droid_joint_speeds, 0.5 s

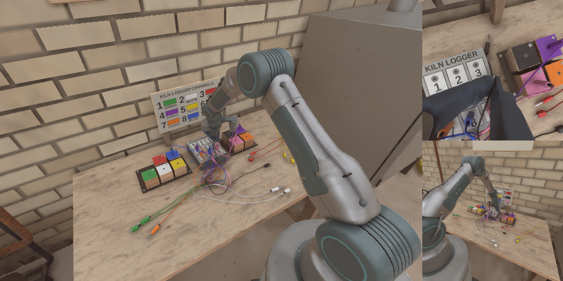R joints 6 53 84 -24 29 -127, 730 -119 93, 26 -22 -94, -63 -77 1, 1. Torso joints 283. Base. Camera 45 324 760, 66 -40 -64, -54 -84 -3

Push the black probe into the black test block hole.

[0.04, -0.18, -0.12, 0.14, 0.30, -0.10, 1.00, 0.000, 0.000, 0.000, 0.000]
